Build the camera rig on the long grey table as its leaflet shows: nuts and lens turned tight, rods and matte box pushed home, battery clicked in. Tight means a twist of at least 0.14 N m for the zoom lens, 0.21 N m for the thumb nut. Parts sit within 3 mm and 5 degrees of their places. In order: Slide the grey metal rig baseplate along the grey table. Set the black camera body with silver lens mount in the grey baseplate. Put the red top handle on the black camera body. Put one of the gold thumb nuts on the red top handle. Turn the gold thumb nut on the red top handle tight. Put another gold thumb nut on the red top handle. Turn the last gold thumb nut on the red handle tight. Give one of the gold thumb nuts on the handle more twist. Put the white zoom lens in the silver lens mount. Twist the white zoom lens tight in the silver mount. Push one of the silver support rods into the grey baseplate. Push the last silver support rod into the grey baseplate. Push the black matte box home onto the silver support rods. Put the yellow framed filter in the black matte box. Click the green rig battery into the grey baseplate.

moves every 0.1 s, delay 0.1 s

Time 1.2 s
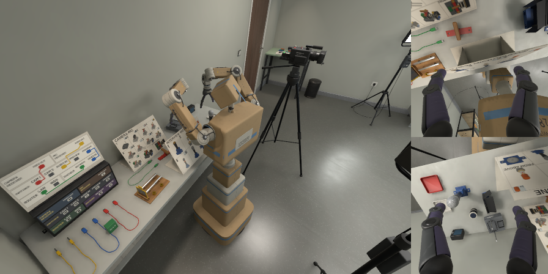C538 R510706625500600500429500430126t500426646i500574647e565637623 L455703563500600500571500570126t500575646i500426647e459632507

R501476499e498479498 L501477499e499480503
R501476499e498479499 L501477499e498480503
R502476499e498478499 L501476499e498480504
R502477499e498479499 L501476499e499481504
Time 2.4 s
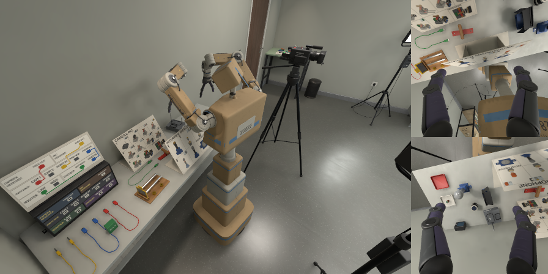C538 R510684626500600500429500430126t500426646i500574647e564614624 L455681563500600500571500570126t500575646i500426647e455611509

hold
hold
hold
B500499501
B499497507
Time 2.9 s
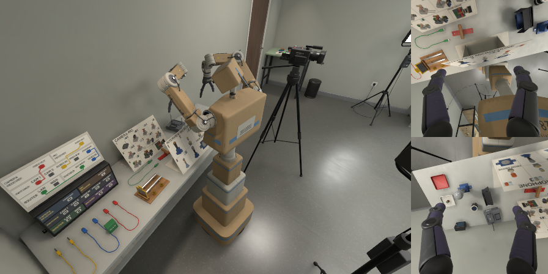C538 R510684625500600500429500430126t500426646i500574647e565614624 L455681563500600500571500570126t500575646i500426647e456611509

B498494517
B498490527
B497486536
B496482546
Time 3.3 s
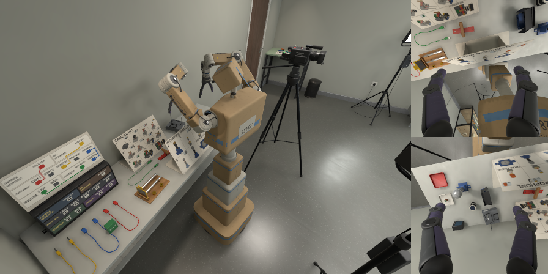C538 R507684624500600500433500426126t500426646i500574647e561614627 L456681559500600500567500574126t500575646i500426647e461611504

B495479555
B495476563
B494473570
B494471576
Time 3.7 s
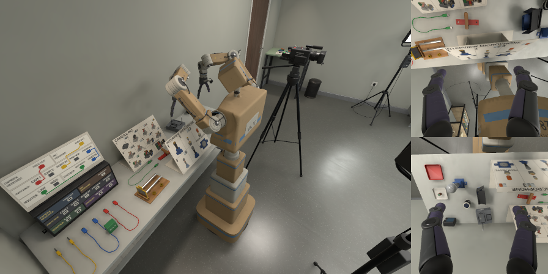C538 R501684621500600500446500416126t500426646i500574647e553614632 L461681548500600500554500584126t500575646i500426647e475611494

B494469579
B494468582
B494468584
B494467587
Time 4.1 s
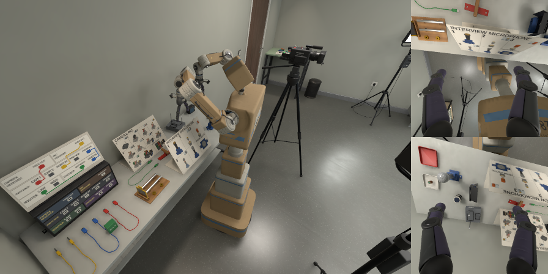C538 R492684614500600500466500406126t500426646i500574647e540614637 L470681535500600500534500594126t500575646i500426647e497611485

B493467586
B493467584
B494469580
B495471576
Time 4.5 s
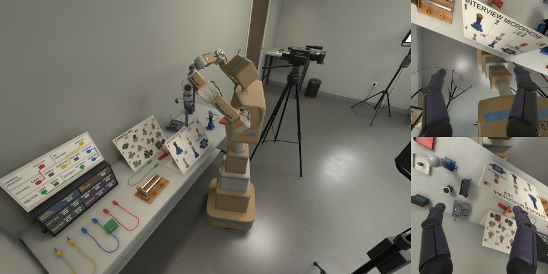C538 R486684605500600500490500400126t500426646i500574647e527614639 L483681523500600500510500600126t500575646i500426647e521611481

B495473569
B495475563
B495479555
B495482548
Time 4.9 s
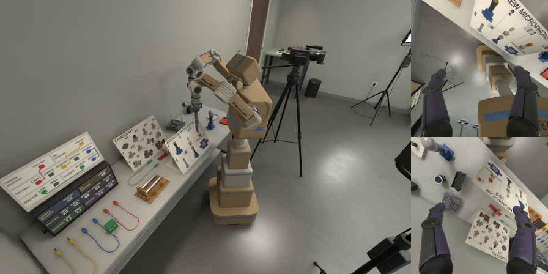C538 R481684598500600500509500400126t500426646i500574647e516614639 L495681516500600500491500600126t500575646i500426647e539611482

B496485538
B498489528
B499493518
hold
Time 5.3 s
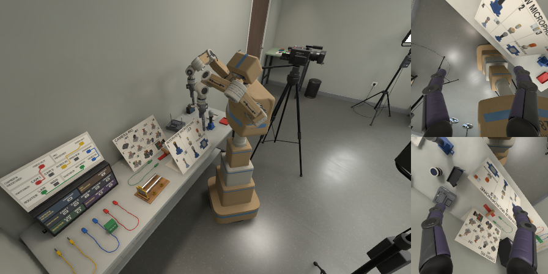C538 R480684593500600500520500402126t500426646i500574647e511614638 L502681513500600500480500598126t500575646i500426647e548611484

hold
hold
hold
hold
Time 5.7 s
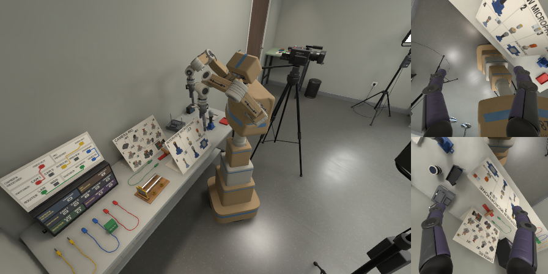C538 R480684593500600500520500402126t500426646i500574647e511614638 L502681513500600500480500598126t500575646i500426647e548611484

hold
hold
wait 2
R500502503500501500500t500512500i500488500
R499505507e498501504
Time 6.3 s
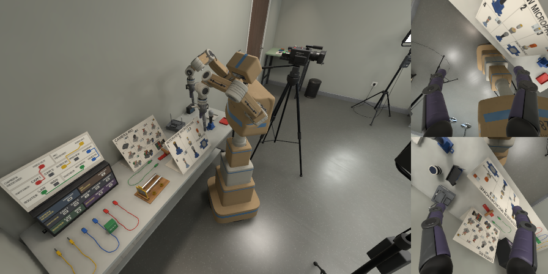C538 R480684593500600500520500402126t500426646i500573647e511614638 L502681513500600500480500598126t500575646i500426647e548611484

R496510512500503500500t500511500i500489500e497501509
R494513516500504500500t500507499i500490499e497502512
R492517518500504500500t500506500i500489500e496504514
R492518519500505500500t500505500i500489500e496504514
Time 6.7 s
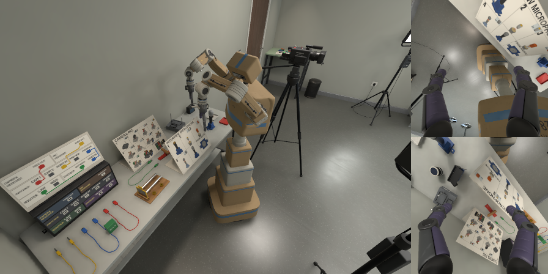C538 R477689598500600501516501401100t500441646i500558647e510615643 L502681513500600500480500598126t500575646i500426647e548611484

R492518519500505501500t500506500i500488500e496504514
R492517519500505501500t500507500i500489500e494507513
R492517519499505500500t500508500i500489500e492510513
R491517519499505500500t500508500i500488500
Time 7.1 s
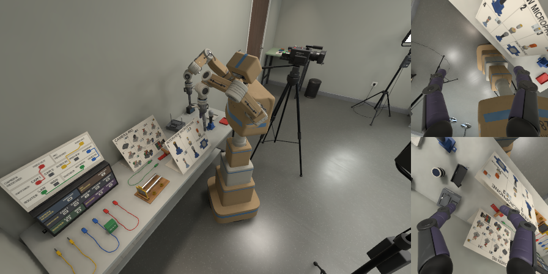C538 R473697605500600501509501400079t500448646i500544647e508617649 L502681513500600500480500598126t500575646i500426647e548611484

R491517519500504500500t500508500i500488500
R492517519500504500500t500508500i500488500
R492518519500505501500t500508500i500488500
R492518518500505501500t500511500i500488500
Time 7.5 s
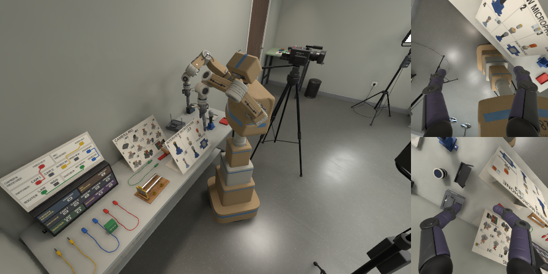C538 R469704613501600500502500400056t500458646i500531647e505622655 L502681513500600500480500598126t500575646i500426647e548611484

R491517518500505500500t500512500i500494500
R491517518500505500500t500512500i500495500
R492517518500504501500t500512500
R492518518501504501500t500504499i500491498
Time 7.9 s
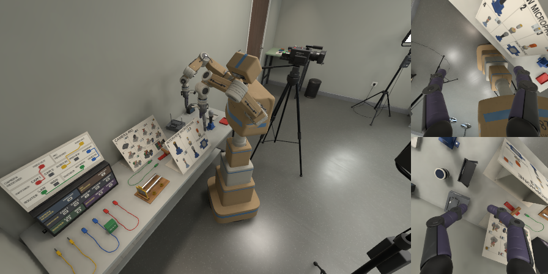C538 R465712620500600500495500400033t500472646i500522647e502627660 L502681513500600500480500598126t500575646i500426647e548611484

R492518519501505501500t500514495i500477491
R492517518500505500500t500505499i500494498
R492517518500505500500t500513497i500487495e492518509
R492518518500505500500t500496503i500513505e492520509
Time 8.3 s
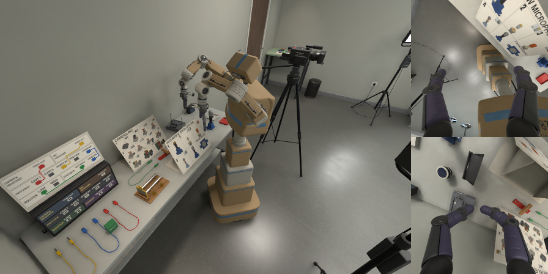C538 R461720628501600500489500401008t500483644i500508643e500632664 L502681513500600500480500598126t500575646i500426647e548611484

R492518517500505501500i500512504e493519508
R492518518500505501500e495515506
R492517517500505501500e495514504
R491517518500505501500e495517505
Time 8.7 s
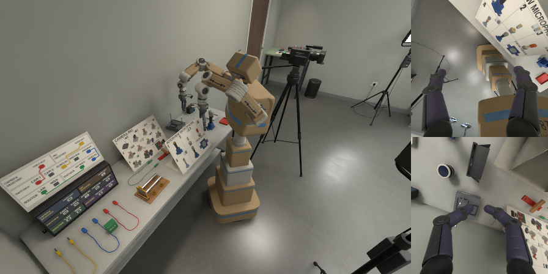C538 R457728636500600500482500402022t500480646i500519646e498639668 L502681513500600500480500598126t500575646i500426647e548611484

R492517517500504500500e494520505
R492517518500504500500
R492518518500505501500
R492518518500505501500
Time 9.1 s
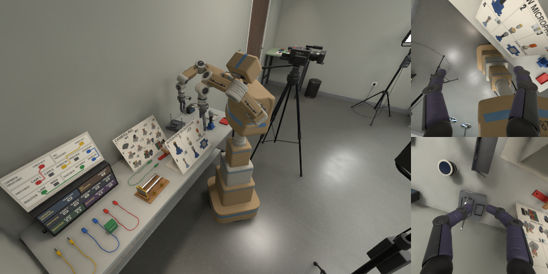C538 R453736643501600500475500403024t500479646i500520647e496646671 L502681513500600500480500598126t500575646i500426647e548611483

R492517517500505501500
R492517516501505500500e495521499
R493519516501505500500
R494521515500506500500
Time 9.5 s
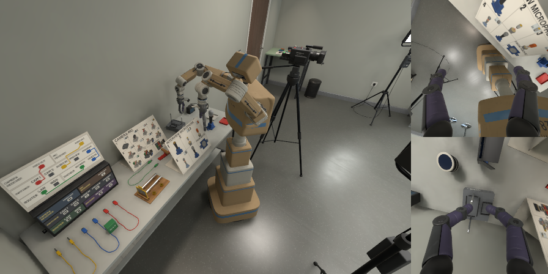C538 R449744650501600500468500405024t500479646i500520647e495653671 L502681513500600500480500598126t500575646i500426647e548611484

R495523513500506501500
R496525510500505501500
R498530505500504501500e496528494
R500535502
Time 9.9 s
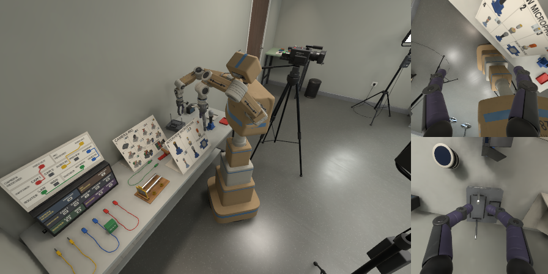C538 R446754656501600500461500408024t500479646i500520647e493662671 L502681513500600500480500598126t500575646i500426647e548611483

R502539500
R502540499
R502537499500501501500
R502531499
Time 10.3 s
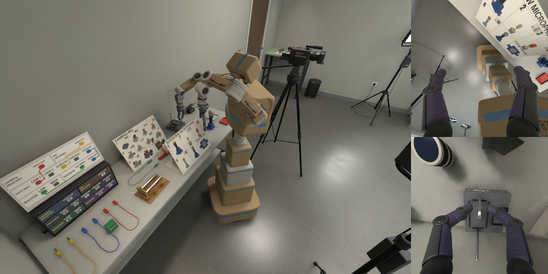C538 R446771656501600500460500408024t500479646i500520647e492674667 L502681513500600500480500598126t500575646i500426647e548611483

R502521500
R502511500
R501504500
hold
